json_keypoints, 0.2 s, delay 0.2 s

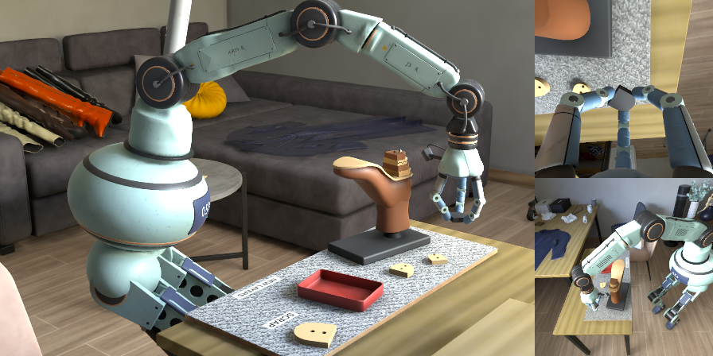R 616 -108 88, -1 -1 -100, 95 32 -1, 30, tips 0 -23 146, 19 11 146, -22 12 147. Base. Camera 446 -1724 636, -14 95 -28, 99 14 -1
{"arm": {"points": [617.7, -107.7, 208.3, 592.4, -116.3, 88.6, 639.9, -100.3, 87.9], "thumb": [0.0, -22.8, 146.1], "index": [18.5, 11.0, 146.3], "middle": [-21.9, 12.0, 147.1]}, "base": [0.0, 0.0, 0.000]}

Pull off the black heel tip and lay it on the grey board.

{"arm": {"points": [617.8, -107.7, 161.5, 599.6, -112.9, 41.7, 633.7, -103.3, 41.4], "thumb": [0.0, -16.9, 144.1], "index": [11.6, 6.8, 143.3], "middle": [-11.8, 6.0, 143.1]}}
